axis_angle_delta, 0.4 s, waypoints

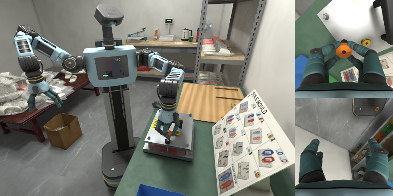R 302 -361 197, 0 0 -100, 0 100 0, 112, tips 19 -66 131, 19 66 131, -19 66 131, -19 -66 131. L 602 190 133, -1 0 -100, -46 89 1, 14, tips 19 15 129, 19 -15 130, -19 -14 130, -19 14 130. Base. Camera 1104 -11 603, -86 20 -48, 24 97 -3

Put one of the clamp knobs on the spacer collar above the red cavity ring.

right position: 0.0 0.0 0.0
left position: 0.0 0.1 -0.1; rotation: -0.81 -0.58 0.00 0.4; gripper: 0.0; thumb: -0.1 -1.7 -0.8; index: 0.0 2.8 -1.5; middle: 0.0 2.8 -1.6; ring: 0.0 -2.9 -1.6
